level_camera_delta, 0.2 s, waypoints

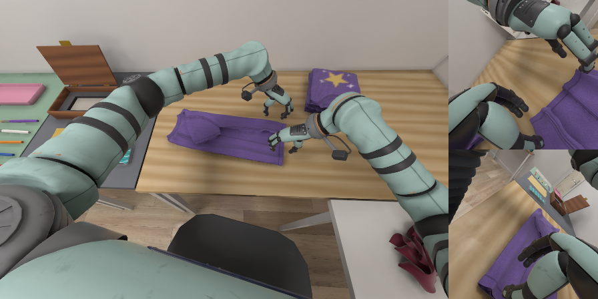R 161 462 248, 0 100 0, -97 0 24, 40, tips 13 13 105, 17 66 106, 3 66 106. L 153 447 374, 0 100 0, -97 0 23, 39, tips 13 -13 104, 17 -65 105, 3 -66 105. Base. Head 15 52. Camera 537, -4 88 48, 100 4 0

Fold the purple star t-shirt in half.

R494507501500499500501t500500500i500500500m500501500 L510510501501500499501t500500500i500500500m500499500
